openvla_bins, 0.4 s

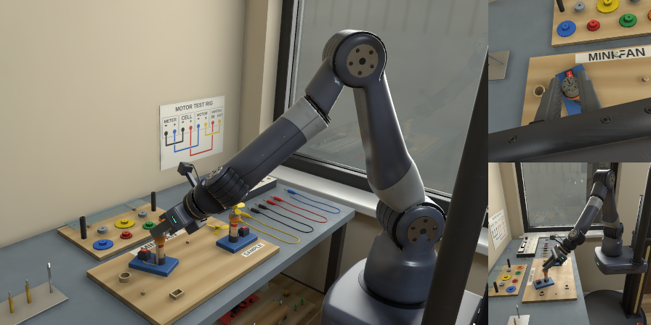R -190 150 950, -70 47 53, 46 -28 85, 23. Base. Camera 586, 6 -94 -33

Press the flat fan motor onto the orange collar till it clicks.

128 128 128 127 129 127 88 128 128 128
